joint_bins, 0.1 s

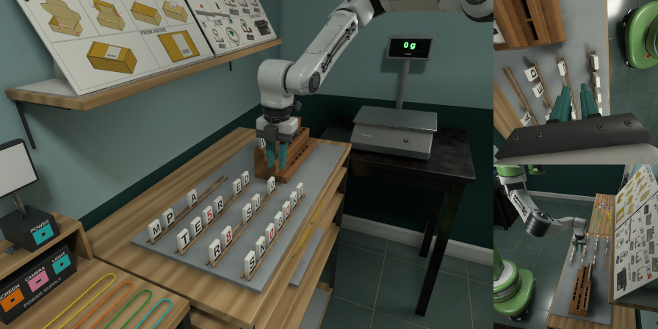R joints 62 92 -124 128 68 -63 -12, 719 -77 131, 0 0 -100, -99 12 0, 21. Torso joints 549. Base. Camera 511 657 520, 33 -83 -46, -94 -35 -4

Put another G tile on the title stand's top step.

121 121 126 130 120 124 140 57 128 128 128 128
